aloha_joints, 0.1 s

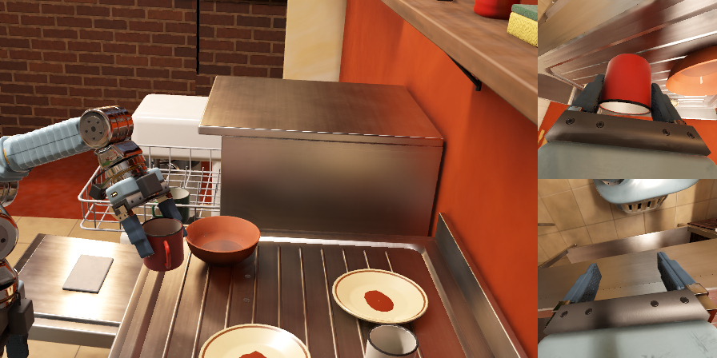R joints -16 -3 26 84 -15 111 37, 313 -139 942, 0 0 -100, 0 100 0, 94. L joints -11 0 15 73 -10 79 -16, 480 155 994, 48 -34 -81, 58 81 0, 73. Torso joints 248. Camera 646 -794 1529, 1 92 -39, 100 1 5
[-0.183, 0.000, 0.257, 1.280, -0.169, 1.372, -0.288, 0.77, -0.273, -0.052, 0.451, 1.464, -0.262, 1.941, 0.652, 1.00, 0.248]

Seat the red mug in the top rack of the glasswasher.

[-0.162, -0.113, 0.238, 1.336, -0.257, 1.392, -0.122, 0.67, -0.273, -0.051, 0.452, 1.464, -0.263, 1.940, 0.652, 1.00, 0.248]
